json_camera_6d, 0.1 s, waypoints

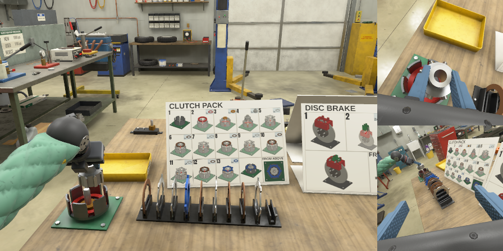R 546 -10 692, -90 9 43, 41 -19 89, 110. L -280 112 851, -7 43 90, 99 -5 10, 33. Base. Camera 1359, -1 -94 -35
{"right": {"position": [0.546, -0.010, 0.692], "rotation": [-0.162, -0.977, -0.136, 0.407, -0.192, 0.893], "gripper": 0.110}, "left": {"position": [-0.280, 0.112, 0.851], "rotation": [-0.086, -0.903, 0.421, 0.994, -0.048, 0.101], "gripper": 0.033}, "base": [0.000, 0.000, 0.000]}

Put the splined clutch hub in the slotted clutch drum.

{"right": {"position": [0.548, -0.010, 0.692], "rotation": [-0.160, -0.977, -0.137, 0.407, -0.192, 0.893], "gripper": 0.110}, "left": {"position": [-0.296, 0.120, 0.855], "rotation": [-0.077, -0.903, 0.422, 0.995, -0.041, 0.095], "gripper": 0.000}, "base": [0.000, 0.000, 0.000]}
